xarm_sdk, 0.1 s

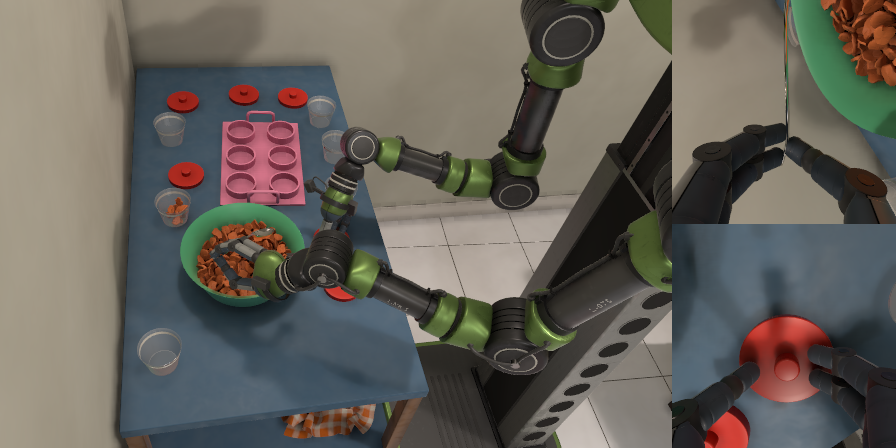R 418 -237 808, 0 0 -100, -64 -77 0, 40, tips 0 -29 145, 12 28 146, -12 28 146. L 670 -82 958, 74 -63 -22, 10 43 -90, 0, tips 0 8 144, 12 -5 146, -12 -5 146. Base. Camera 674 610 1839, -20 -64 -75, -98 18 11
right.set_servo_cartesian([417.9, -236.6, 807.6, -180.0, 0.0, -39.8])
right.set_gripper_position(271)
right.move_thumb(0.0, -29.2, 145.4)
right.move_index(11.5, 28.0, 146.4)
right.move_middle(-11.5, 28.2, 146.3)
left.set_servo_cartesian([669.9, -82.3, 957.5, -103.9, 22.3, -135.8])
left.set_gripper_position(0)
left.move_thumb(0.0, 8.5, 144.0)
left.move_index(11.5, -5.1, 145.7)
left.move_middle(-11.5, -5.5, 145.6)
base.move(0.0, 0.0, 0.0)

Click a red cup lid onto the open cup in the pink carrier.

right.set_servo_cartesian([417.8, -236.4, 806.2, -179.9, 0.0, -39.8])
right.set_gripper_position(263)
right.move_thumb(0.0, -27.2, 145.4)
right.move_index(11.5, 25.9, 146.4)
right.move_middle(-11.5, 26.0, 146.3)
left.set_servo_cartesian([669.9, -82.5, 957.6, -104.0, 22.2, -135.8])
left.move_thumb(0.0, -14.8, 131.7)
left.move_index(11.5, 17.6, 131.9)
left.move_middle(-11.5, 19.0, 130.9)
base.move(0.0, 0.1, 0.0)
